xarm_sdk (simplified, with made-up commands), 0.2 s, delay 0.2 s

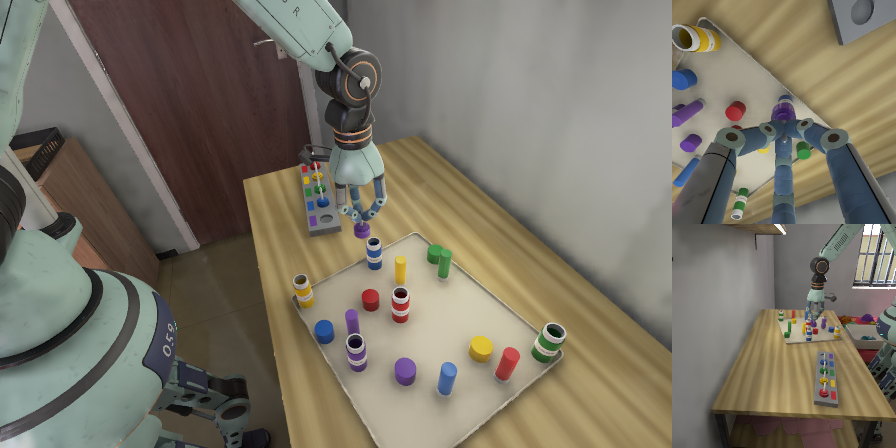R 477 69 147, 0 -1 -100, 91 42 0, 1, tips 0 -8 146, 7 4 147, -9 4 146. Base. Camera 328 -394 551, 16 74 -66, 95 -30 -11
arm.set_servo_cartesian([476.9, 69.2, 146.9, -180.0, 0.5, 114.6])
arm.set_gripper_position(8)
arm.move_thumb(0.0, -8.0, 146.1)
arm.move_index(7.2, 4.4, 146.6)
arm.move_middle(-8.5, 4.3, 145.9)
base.move(0.0, 0.0, 0.0)

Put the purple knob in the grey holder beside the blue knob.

arm.set_servo_cartesian([454.9, 168.9, 145.2, -180.0, 0.1, 114.5])
arm.set_gripper_position(0)
arm.move_thumb(0.0, -2.6, 143.1)
arm.move_index(-0.8, -0.6, 141.6)
arm.move_middle(-1.4, 0.4, 142.0)
base.move(-0.1, -0.2, 0.0)
